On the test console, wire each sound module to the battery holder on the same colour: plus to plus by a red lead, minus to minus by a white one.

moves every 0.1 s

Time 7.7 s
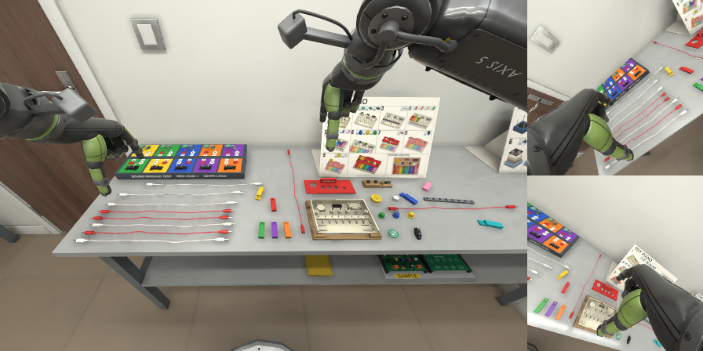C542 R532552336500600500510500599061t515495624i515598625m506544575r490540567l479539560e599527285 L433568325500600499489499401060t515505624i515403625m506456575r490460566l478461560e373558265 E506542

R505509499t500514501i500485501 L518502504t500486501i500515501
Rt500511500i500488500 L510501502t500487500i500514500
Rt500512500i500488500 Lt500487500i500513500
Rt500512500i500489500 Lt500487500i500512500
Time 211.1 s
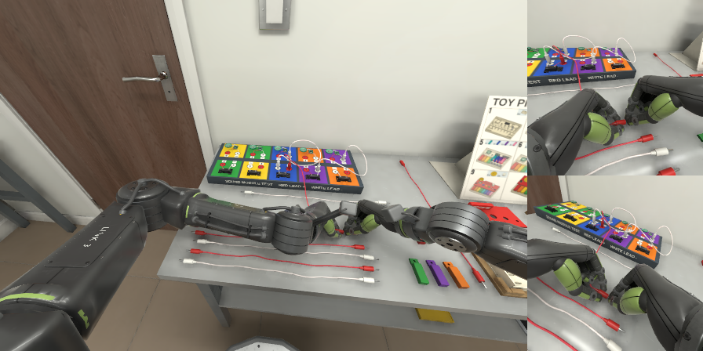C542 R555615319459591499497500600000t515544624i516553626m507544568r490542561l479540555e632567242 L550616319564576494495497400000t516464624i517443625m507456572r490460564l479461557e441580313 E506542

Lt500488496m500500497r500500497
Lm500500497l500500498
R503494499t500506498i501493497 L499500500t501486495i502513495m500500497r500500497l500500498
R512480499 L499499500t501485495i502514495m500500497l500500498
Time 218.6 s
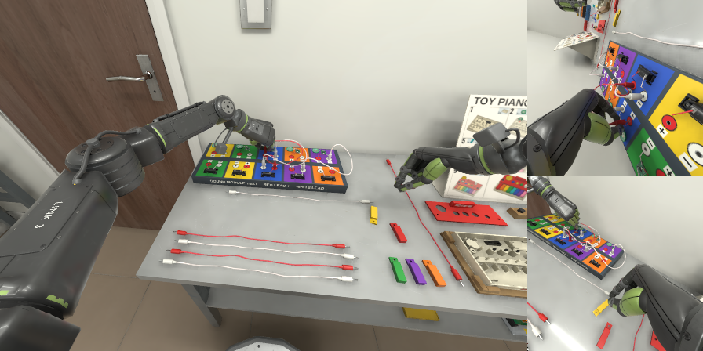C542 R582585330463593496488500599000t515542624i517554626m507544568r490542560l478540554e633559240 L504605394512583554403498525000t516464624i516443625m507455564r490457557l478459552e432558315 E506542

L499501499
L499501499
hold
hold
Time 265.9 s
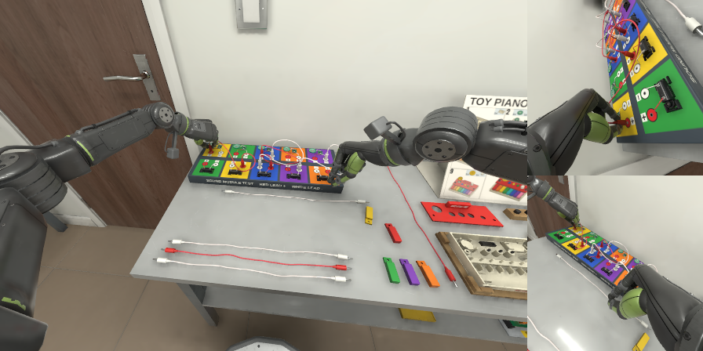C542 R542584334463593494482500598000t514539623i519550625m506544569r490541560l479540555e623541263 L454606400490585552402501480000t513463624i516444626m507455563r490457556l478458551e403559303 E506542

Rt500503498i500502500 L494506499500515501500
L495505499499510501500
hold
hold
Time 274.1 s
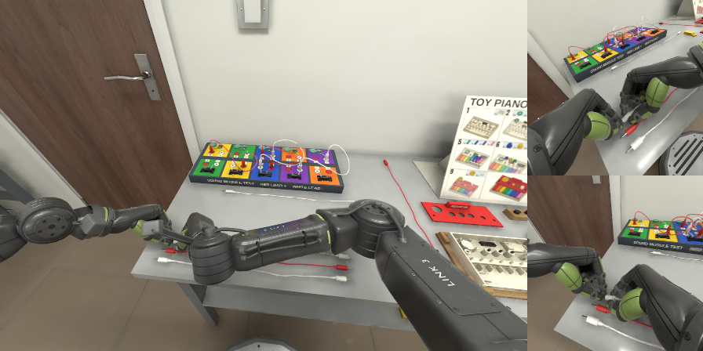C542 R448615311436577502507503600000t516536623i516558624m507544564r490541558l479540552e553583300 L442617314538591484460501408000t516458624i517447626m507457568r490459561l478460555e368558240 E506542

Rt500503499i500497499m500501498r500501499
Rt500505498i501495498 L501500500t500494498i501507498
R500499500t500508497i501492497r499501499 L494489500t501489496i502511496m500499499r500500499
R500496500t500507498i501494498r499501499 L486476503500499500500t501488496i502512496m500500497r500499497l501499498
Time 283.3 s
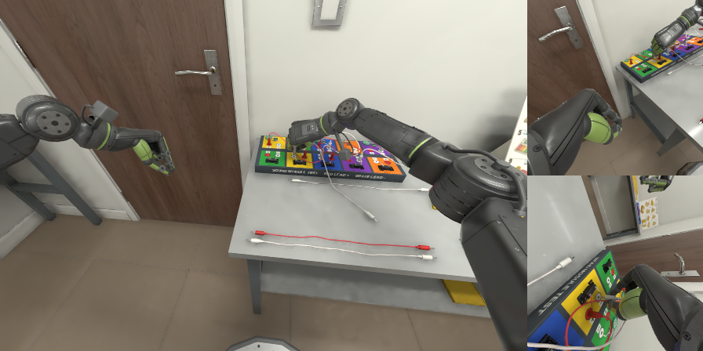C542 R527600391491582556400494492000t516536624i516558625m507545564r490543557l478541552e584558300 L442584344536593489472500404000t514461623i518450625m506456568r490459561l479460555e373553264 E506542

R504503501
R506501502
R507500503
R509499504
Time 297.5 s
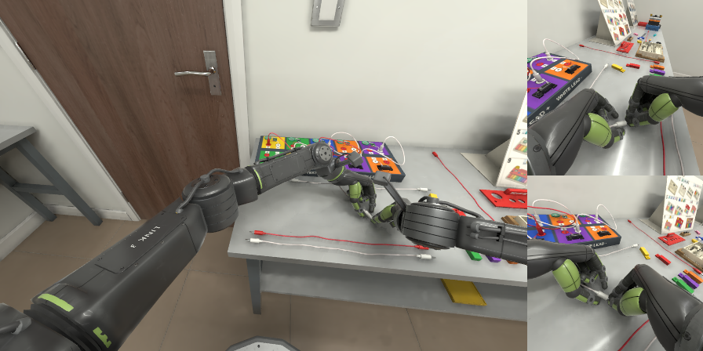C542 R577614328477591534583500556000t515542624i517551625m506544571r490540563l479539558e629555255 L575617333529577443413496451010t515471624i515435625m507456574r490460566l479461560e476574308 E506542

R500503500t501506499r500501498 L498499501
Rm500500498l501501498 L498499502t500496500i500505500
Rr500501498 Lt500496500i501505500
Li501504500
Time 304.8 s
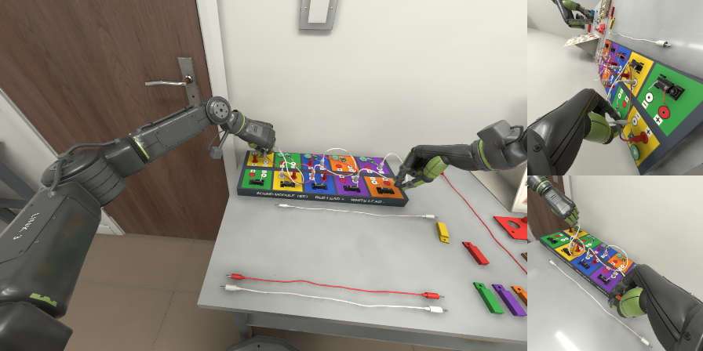C542 R582584330463593493481500598000t514541624i518552626m506544568r490541560l478540555e633550240 L504600383515584552403502525000t514463624i517443626m507455563r490457556l478459551e422563312 E506542

hold
L499503500499500496500
L499506500498500493500
L498505500498500494500
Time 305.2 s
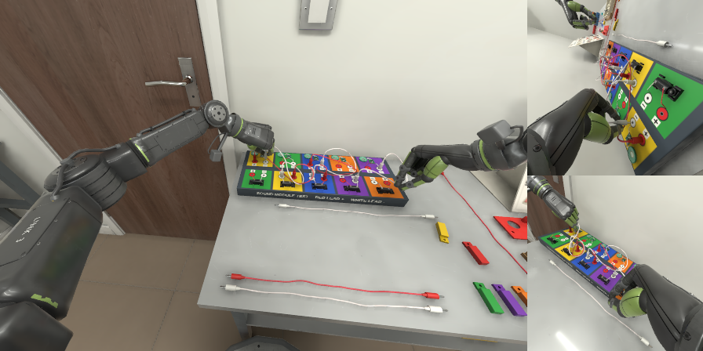C542 R582584330463593493481500598000t514541624i518552626m506544568r490541560l478540555e633550240 L504602383520584550403508525000t514463624i517443626m507455563r490457556l478459551e422565311 E506542

L499502500
L499502499
L499502499
L499501499
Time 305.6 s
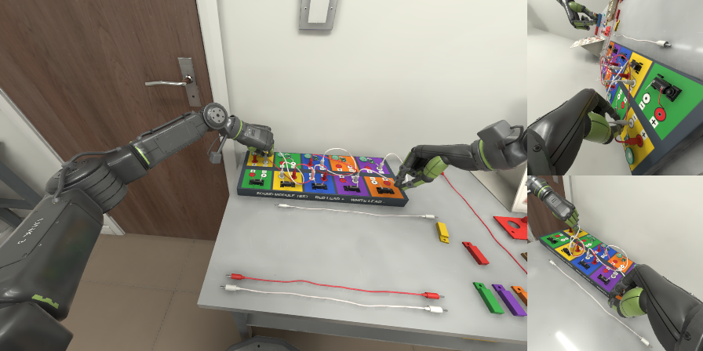C542 R582584330463593493481500598000t514541624i518552626m506544568r490541560l478540555e633550240 L504603383521584550404510525000t514463624i517443626m507455563r490457556l478459551e421567311 E506542

L499501500
L499501499
hold
hold
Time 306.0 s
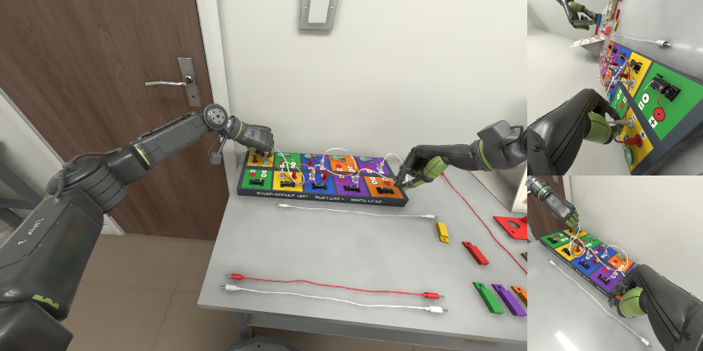C542 R582584330463593493481500598000t514541624i518552626m506544568r490541560l478540555e633550240 L504603383521584550404510525000t514463624i517443626m507455563r490457556l478459551e421567311 E506542

hold
L499500500501498504500t504477491i504524490
L500501499502496508500t504474489i504527487
L500501499501495506500i505527487
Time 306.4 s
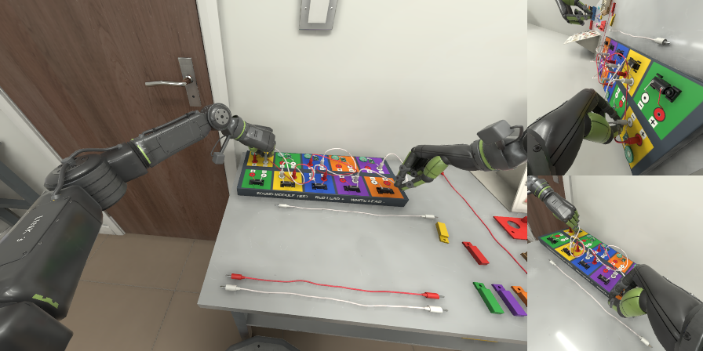C542 R582584330463593493481500598000t514541624i518552626m506544568r490541560l478540555e633550240 L504603383514584552402502521000t514462624i516443626m507455563r490457556l478459551e422565312 E506542

L499502499500494502500e498492500
L498503499500493500500
L497503499500493500500
R499499499
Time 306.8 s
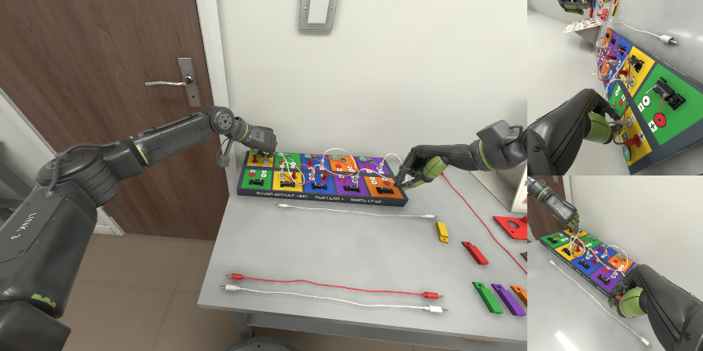C542 R581584331463593493481500598000t514541624i518552626m506544568r490541560l478540555e633550240 L504604383509584554401502512000t514462624i516443626m507455563r490457556l478459551e420562312 E506542

Ri501497499
hold
Rt500503498
L497503500499498501500
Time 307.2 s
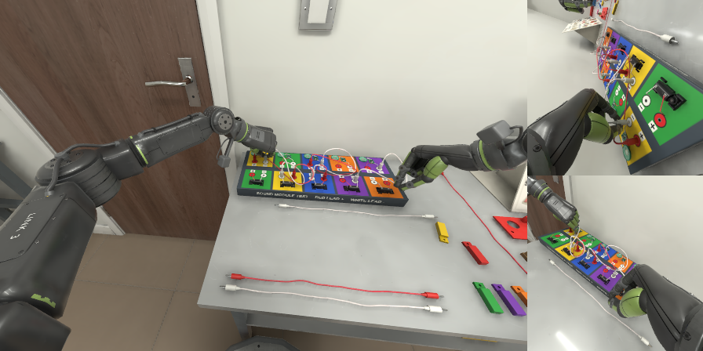C542 R581584330463593493481500598000t514541623i518552626m506544568r490541560l478540555e633550240 L504604383508584554401502512000t514462624i516443626m507455563r490457556l478459551e420562312 E506542

L498504499499492501500
L499505499499486501500
Rt501503499 L498505499499482500500
L498505498500483500500
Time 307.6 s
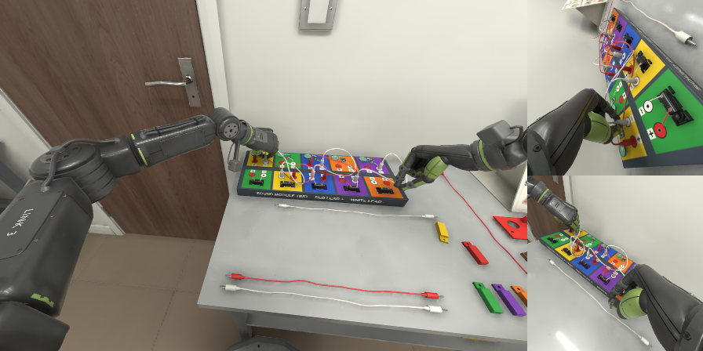C542 R581584330463593493481500598000t514541623i518552625m506544568r490541560l478540555e633550240 L504604383497584554400502492000t514462624i516443626m507455563r490457556l478459551e420559312 E506542

L498504498500489501500
L498504499
hold
hold
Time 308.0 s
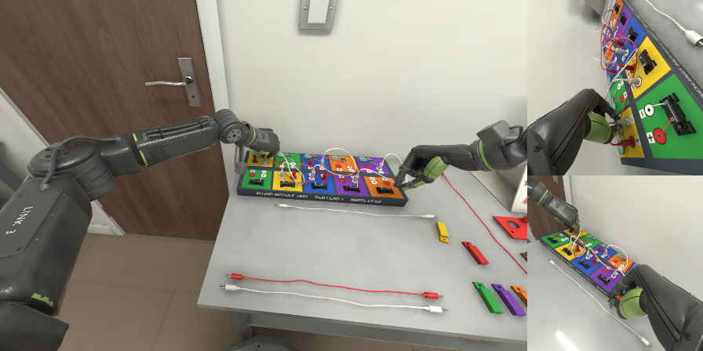C542 R581584330463593493481500598000t514541623i518552625m506544568r490541560l478540555e633550240 L504604383494584554401502485000t514462624i516443626m507455563r490457556l478459551e420558312 E506542

L497504500499505500500t505472487i506529485
L497505500499511500500t505471487i506530485
L495505501500514501500
Rt501504499 L495505500500516501500
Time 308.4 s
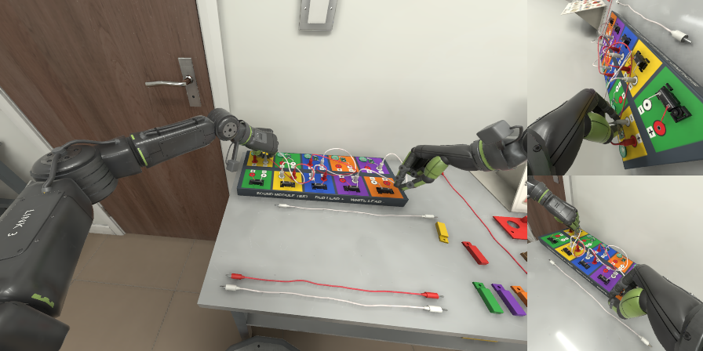C542 R581584331463593493481500598000t514541623i518552625m506544568r490541560l478540555e633550241 L504605383502584555400502501000t514462624i516443626m507455563r490457556l478459551e420560312 E506542

L495506500499516501500
L496506500499515501500
L496506500500510500500e503505501
hold
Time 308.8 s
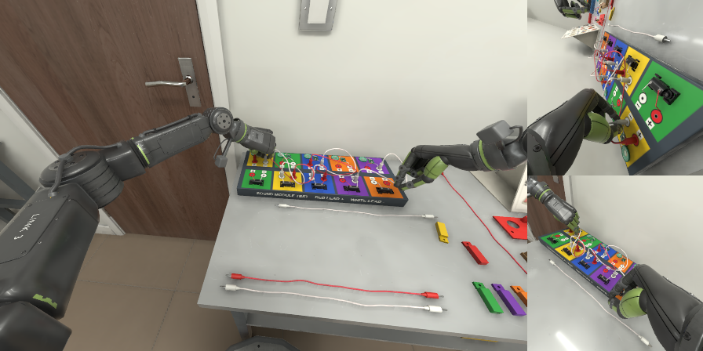C542 R581584331463593493481500598000t514541623i518552626m506544568r490541560l478540555e633551241 L504605383512584553402502518000t514462624i516443626m507455563r490457556l478459551e421563312 E506542

L497505500499501501500
hold
hold
L495508500500507501500t505469485i506532483
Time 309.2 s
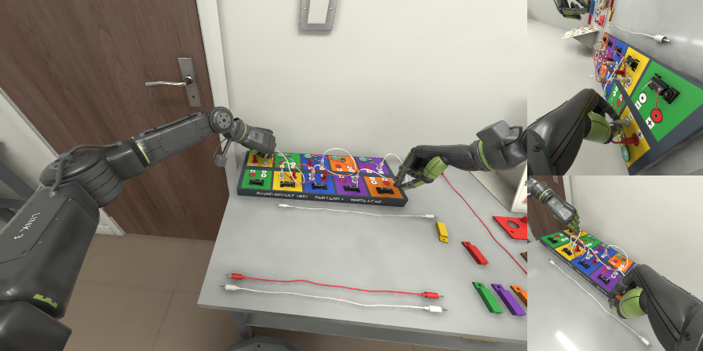C542 R581584331463593493481500598000t514541623i518552626m506544568r490541560l478540555e633550241 L504605383512584553402502520000t514462624i516443626m507455563r490457556l478459551e421563312 E506542

L494510501500514501500t506468484i507533482
L493512501499517501500
L493514501499516501500i507534482
L494512501500510501500
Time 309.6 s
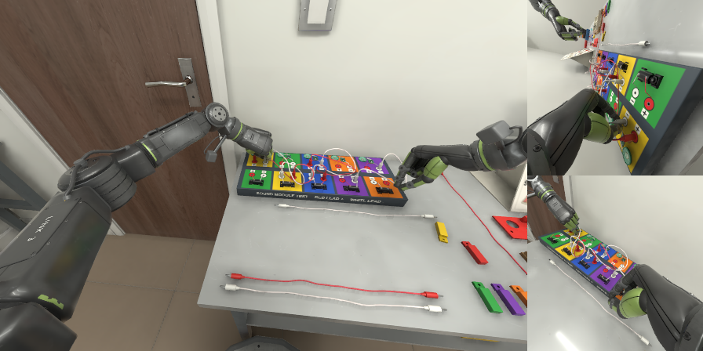C542 R581584331463593493481500598000t514541623i518552626m506544568r490541560l478540555e633551241 L503607383524584549409502541000t514461624i516442626m507455563r490457556l478459551e425567313 E506542

hold
hold
L497507500t505470485
L498504500t504478491i505526488m500500502r500501502l500500501
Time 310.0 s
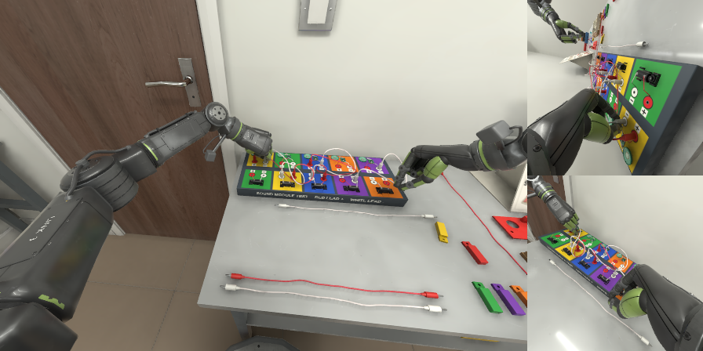C542 R581584331463593493481500598000t514541623i518552626m506544568r490541560l478540555e633550241 L503607383525584549409502542000t514461623i516442626m507455563r490457556l478459551e426567313 E506542

L498501499499500501500t502496498i501508496m500501507r500502506l500501503
L498496496t502509501i500495499m500500507r500501506l501502507
L495485490t501510501i499493499m499501508r500501507
L492472485t501510501i499493500r500501505
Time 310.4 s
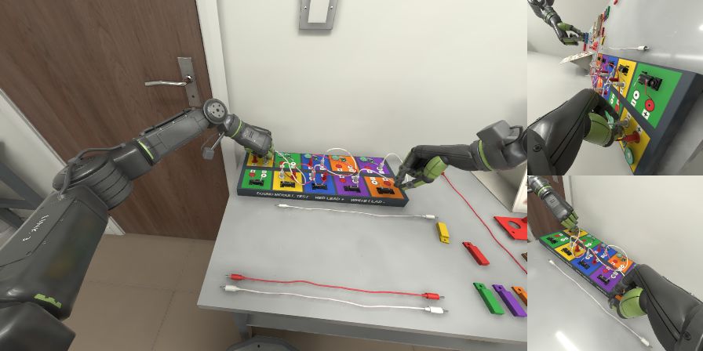C542 R581584330463593493481500598000t514541623i518552626m506544568r490541560l478540555e633550240 L502603380524584548409501542008t515469624i515437625m506456572r490459564l479461558e424566312 E506542

L491462482t500504500i499496500m500501504l500500502e481479496
L493461483i500499500
L495474489i500501500
hold
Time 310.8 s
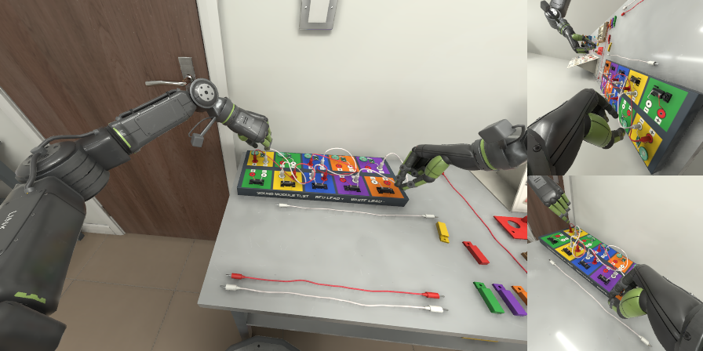C542 R582584330463593493481500598000t514541623i518552626m506544568r490541560l478540555e633550240 L500590376524584549409501542011t515471624i515435625m507457574r490460566l478461559e417558311 E506542

hold
hold
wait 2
L500498498
hold
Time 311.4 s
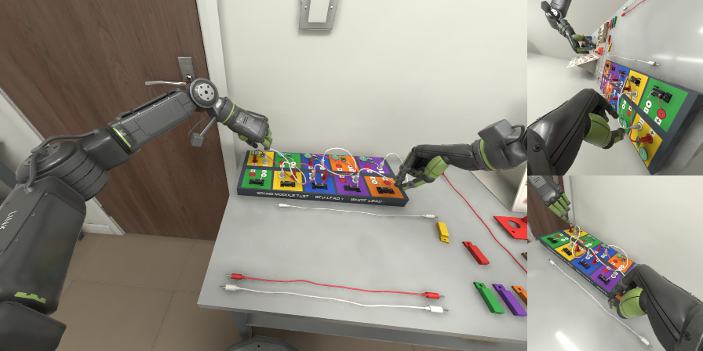C542 R582584330463593493481500598000t514541623i518552626m506544568r490541560l478540555e633550240 L500590375524584548409501542011t515472624i515435625m507457574r490460566l478461559e417558311 E506542

hold
hold
R490497500500501500500 L496496492494490497500
R482496501500503500500 L492493484488479493500
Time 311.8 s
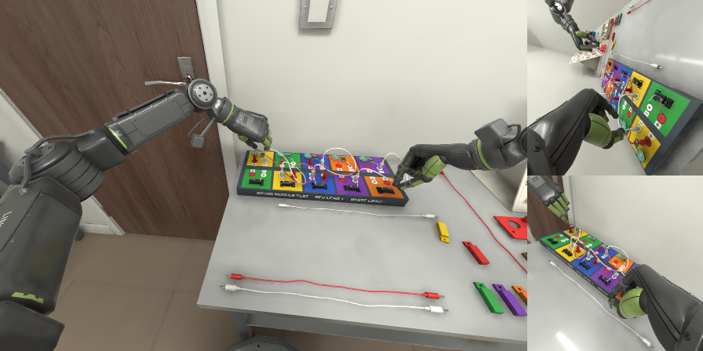C542 R579583330463593493482500598000t514541623i518552626m506544568r490541560l478540555e633550240 L499589373521586546406506533011t515472624i515435625m507457575r490460566l478461559e415558310 E506542

R478495501500504500500e498492507 L489492481486474491500
R478496501501505500500 L489493481485474491500
R478496502501505500500 L491493482485474492500
R478497501500504500500 L491493482485474492500
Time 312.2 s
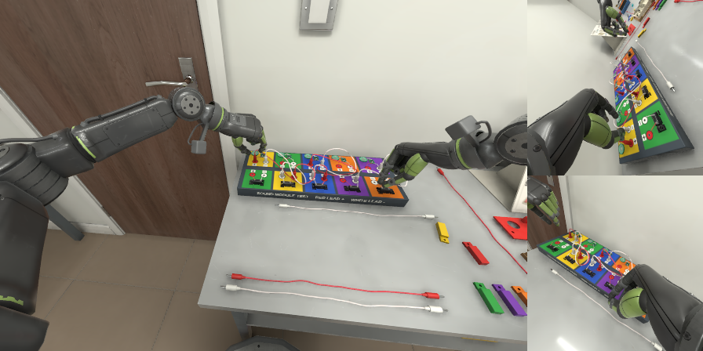C542 R570583332463593496489500599000t514541623i518552626m506544568r490541560l478540555e632548244 L495587366516593534402520492011t515472624i515435625m507457575r490460566l478461559e405555304 E506542

R479496501500504500500 L490493482485474491500
R479496501500505500500 L490494482485474491500
R479496502500505500500 L490494482485474492500
R479496502500504500500 L490493482485474492500e487487488
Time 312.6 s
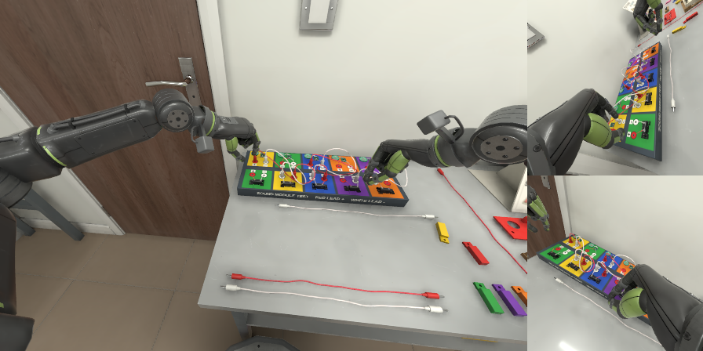C542 R562581333462593498496500600000t514541623i518552626m506544568r490541560l478540555e631546249 L491584358517596520416525452011t515472624i515435625m507457575r490460566l478461559e397551299 E506542

R479496501500504500500 L490493482485474491500
R479496501501505500500 L490494481485474491500
R479496501501505500500 L490494481485474492500
R479496501500504500500 L490494482485474492500
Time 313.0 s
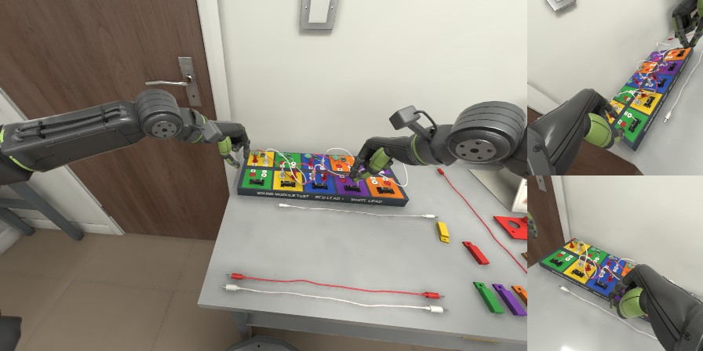C542 R553580333462593501503500600000t514541623i518552626m506544568r490541560l478540555e628543255 L487582350524597508445520419011t515472624i515435625m507457575r490460566l478461559e392547294 E506542

R479496501500504500500e490488516 L490493482485474492500
R479496501500504500500e489487516 L489494482485475492500
R479496501500504500500e489491517 L489494481485475492500
R480497501500504500500t500503499 L490494482486476492500
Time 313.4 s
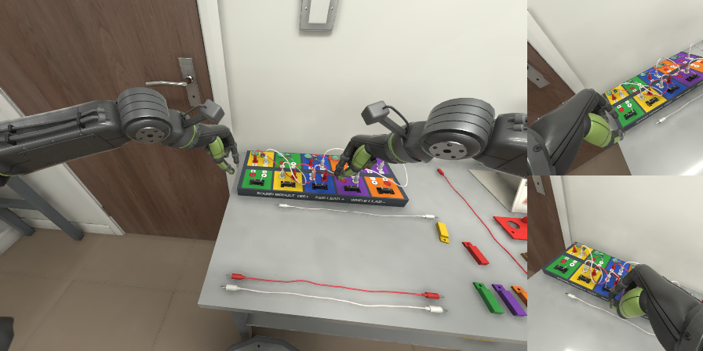C542 R544579334462593503508500600000t514541623i518552626m506544568r490541560l478540555e624539262 L483579342535594498481505402011t515472624i515435625m507457575r490460566l478461559e389546290 E506542

R487498501501503500500 L495496489491485495500
L499499495496494499500
hold
hold
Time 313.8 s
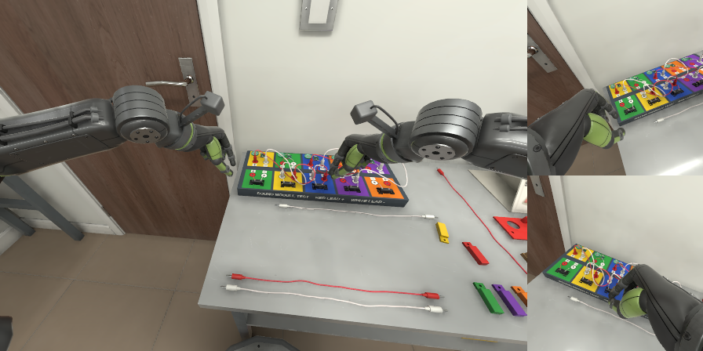C542 R542579335463593504511500599000t514541623i518552625m506544568r490541560l478540555e622538265 L482579340537593496490500400011t515472624i515435625m507457575r490460566l478461559e389545290 E506542

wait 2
R500499498
R501499498
hold
Rt501504499
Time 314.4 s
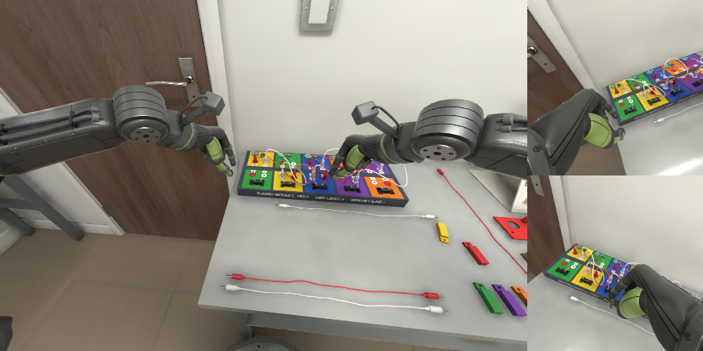C542 R542579334463593504510500599000t514541623i518552626m506544568r490541560l478540555e622538265 L482579340537593496490500400011t515472624i515435625m507457575r490460566l478461559e389545290 E506542

hold
hold
B497502500
B488509500
Ri500497499 B475519500
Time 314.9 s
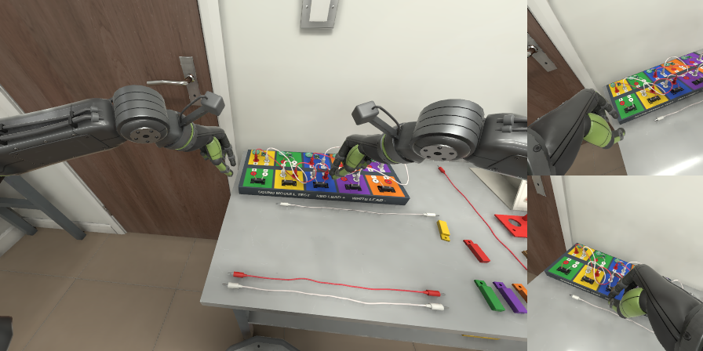C542 R542580334462592504510500599000t514541623i518552626m506544568r490541560l478540555e622538264 L482579339537593496490499400011t515472624i515435625m507457575r490460566l478461559e389544289 E506542

R496496495500500499500 L496497496 B464528501
B458532501
B457533501
R502501502 B462529501
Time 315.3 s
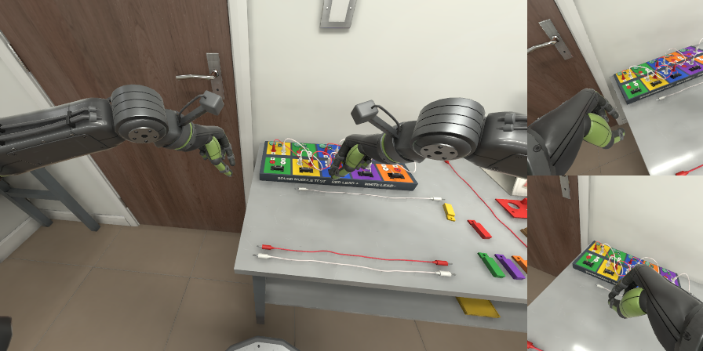C542 R542579334463593504510500599000t514541623i518552626m506544568r490541560l478540555e625538267 L482579340537593497490500400011t515472624i515435625m507457575r490460566l478461559e391545292 E506542

B471522500
B483513500
hold
Rt500503499
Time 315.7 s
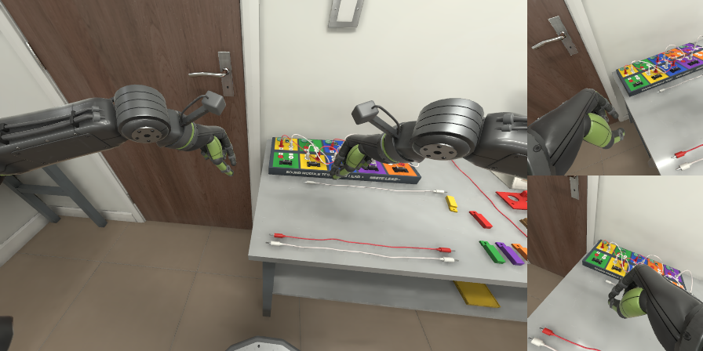C542 R543579335463593504510500599000t514541623i518552626m506544568r490541560l478540555e623538265 L483579341537593497490500400011t515472624i515435625m507457575r490460566l478461559e390545291 E506542

hold
hold
hold
hold
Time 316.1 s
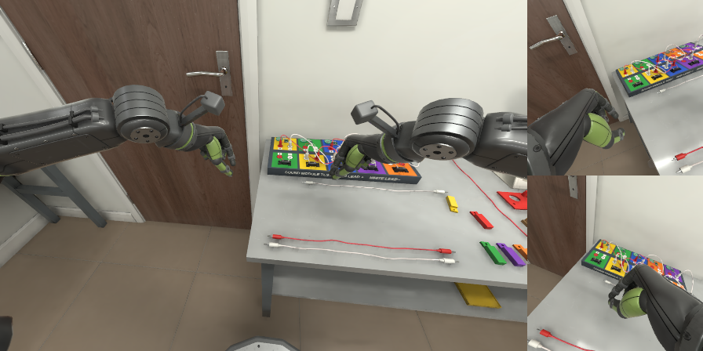C542 R542579334463593504510500599000t514541623i518552626m506544568r490541560l478540555e622538265 L482579340537593496490500400011t515472624i515435625m507457575r490460566l478461559e389545290 E506542

hold
hold
R485509488500500505500i501498499 L510510487500505500500t500496500i500504500
R469519477500500509500t500499500i500501500m500500501r500500501l501500501 L520521474500511499500
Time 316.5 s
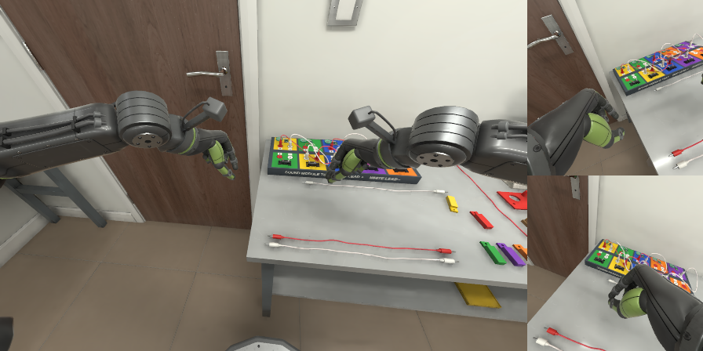C542 R538582331459591503510501599000t514541623i519552625m506544568r490541560l478540555e622539265 L485582337537593494485500401008t515470624i515437625m507457575r490460566l478461559e389545290 E506542

R463524472501501511500t500492500i499508501m500500504r500499503l501500503 L525526468500513499500t500496500i501505500
R463523472501501511500t500486500i498514501m500500506r500498504l500499504 L524526468500513499500t500496500i501505500
R462524472500500511500i497512500l500499504 L524526469499513499500t500496500
R463524473500500511500t501493501r500500502l500500502 L523526470499513499500t500496500i500505500
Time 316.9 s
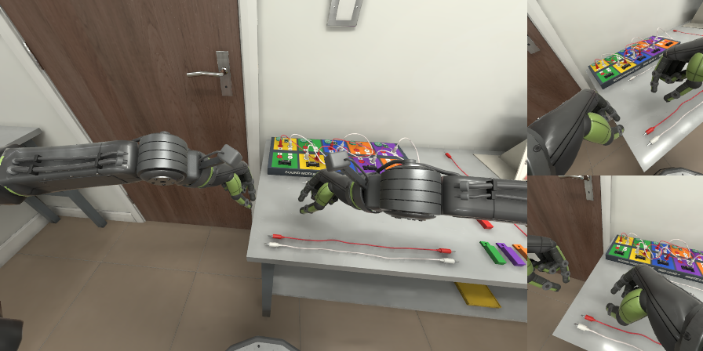C542 R521592320445583504511502599011t514528623i516565626m506544574r490539564l478539559e620546271 L495593323537592486466500406000t515465624i516443625m507457575r490460566l478461559e391550293 E506542

R466527475500501510500t501498501i499502500e487524521 L521528473500511499500t500496500i500504500
R471529478500501509500i499501500r500501501e485528520 L518531477500509499500t500496500i501505500e508515509
R481533485500500506500t500501500e489532512 L511532486500506499500t500496500i501504500e505515506
R491533493r500500501e496530505 L504530494t499496500i500503500
